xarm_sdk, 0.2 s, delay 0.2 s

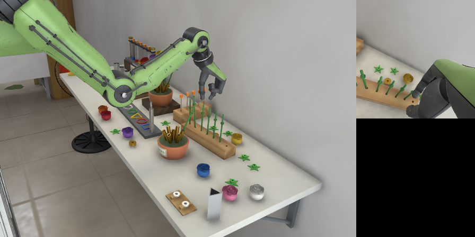R 623 -147 1071, -17 8 -98, 98 -10 -18, 7, tips 15 31 125, 15 63 126, 6 43 74, -10 40 66. Base. Camera 18 -977 1492, 45 77 -45, 87 -50 2
arm.set_servo_cartesian([622.9, -146.6, 1070.7, -169.8, -3.7, 83.5])
arm.set_gripper_position(65)
arm.move_thumb(15.1, 30.7, 124.6)
arm.move_index(15.5, 62.7, 125.6)
arm.move_middle(6.4, 43.5, 74.5)
arm.move_ring(-10.2, 40.0, 65.7)
base.move(0.0, 0.0, 0.0)

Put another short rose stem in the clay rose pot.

arm.set_servo_cartesian([676.1, -171.1, 1047.3, -179.4, 0.0, 87.4])
arm.set_gripper_position(63)
arm.move_thumb(15.2, 30.6, 124.6)
arm.move_index(15.3, 62.8, 125.6)
arm.move_middle(6.5, 44.1, 74.4)
arm.move_ring(-10.2, 40.0, 65.8)
